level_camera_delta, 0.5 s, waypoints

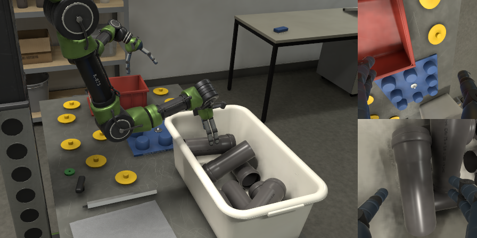R 153 849 1354, 23 97 4, 22 -1 -97, 97, tips 0 -57 146, 12 57 147, -12 57 147. L -161 816 1930, 36 92 -15, 93 -35 6, 126, tips 0 75 145, 12 -74 147, -12 -74 147. Base. Camera 1038, 2 50 86, 100 -4 0

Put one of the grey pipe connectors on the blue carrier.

R509559507501497501504t500497499i500502499m500502499 B500500500
